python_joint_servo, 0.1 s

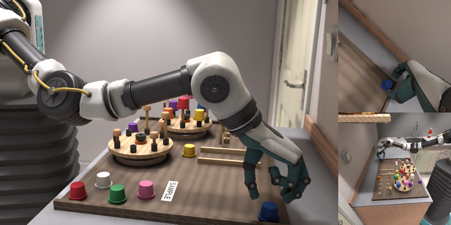R joints 46 41 58 37 -72 -12, 569 -587 63, 0 0 -100, 99 -17 0, 39, tips 15 20 124, 24 74 125, 6 74 125, -10 40 66, -21 39 60. Torso joints 365. Base. Camera 319 -1086 350, 13 96 -26, 99 -14 0
arm.servo_j([0.801, 0.721, 1.015, 0.647, -1.255, -0.206])
arm.gripper.move(0.039)
arm.move_thumb(0.015, 0.020, 0.124)
arm.move_index(0.024, 0.074, 0.125)
arm.move_middle(0.006, 0.074, 0.125)
arm.move_ring(-0.010, 0.040, 0.066)
arm.move_little(-0.021, 0.039, 0.060)
torso.move(0.365)
base.move(0.000, 0.000, 0.000)

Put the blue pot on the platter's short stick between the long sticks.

arm.servo_j([0.791, 0.711, 0.986, 0.647, -1.219, -0.220])
arm.move_little(-0.022, 0.040, 0.059)
